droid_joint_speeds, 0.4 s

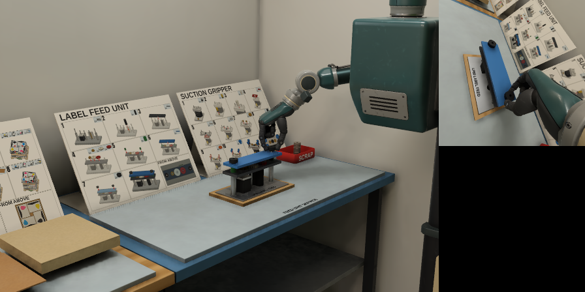R joints 64 60 -80 101 78 -44 -5, 544 -178 134, 0 0 -100, 71 71 0, 9, tips 16 30 124, 16 64 125, 7 44 64, -10 41 57, -21 41 51. Torso joints 769. Base. Camera -529 1175 597, 67 -70 -26, -72 -69 0

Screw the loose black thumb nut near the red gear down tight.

[-0.29, -0.13, 0.26, 0.38, -1.45, -0.73, 2.26, 1.00, 0.000, 0.000, 0.000, 0.000, 0.000, 0.000, 0.000, -0.001, -0.002, 0.000, 0.000, 0.000, -0.001, 0.002, 0.001, -0.004, 0.000, 0.000, 0.000]
